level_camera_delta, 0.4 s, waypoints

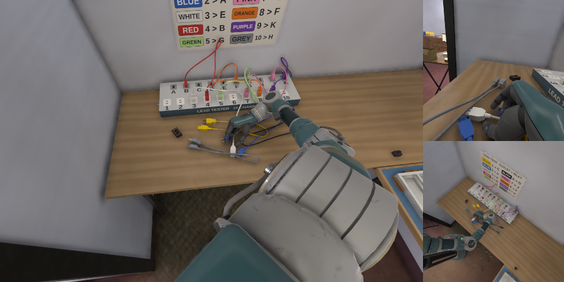R 85 674 422, -30 79 -54, -95 -31 8, 14, tips 17 27 124, 15 68 126, 6 44 74, -10 40 66, -21 39 59. Base. Head -45 57. Camera 693, 0 84 54, 100 0 0

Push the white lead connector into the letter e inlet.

R496506480497506472513t495487501i500500500m500500500r500500500l500500500 B500500500
